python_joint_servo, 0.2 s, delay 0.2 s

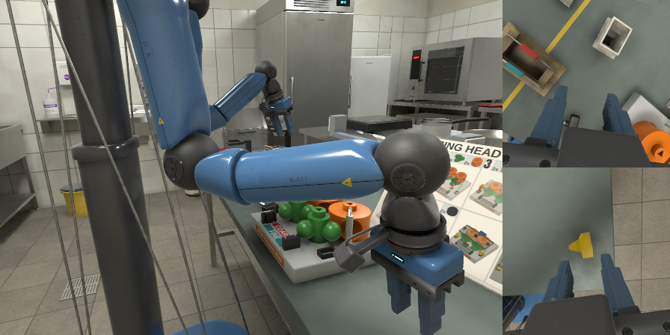R joints 33 4 99 10 -95 -53, 440 -405 898, 19 8 -98, 37 -93 0, 34. L joints 22 -12 138 0 -107 24, 374 334 1033, 32 13 -94, 70 -70 15, 44. Torso joints 781. Base. Camera 214 -726 1208, 3 96 -28, 100 -4 -3
right.servo_j([0.576, 0.063, 1.723, 0.172, -1.661, -0.925])
right.gripper.move(0.034)
left.servo_j([0.386, -0.202, 2.414, 0.004, -1.859, 0.424])
left.gripper.move(0.044)
torso.move(0.781)
base.move(0.000, 0.000, 0.000)

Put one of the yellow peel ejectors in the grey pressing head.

right.servo_j([0.555, 0.077, 1.558, 0.169, -1.509, -0.938])
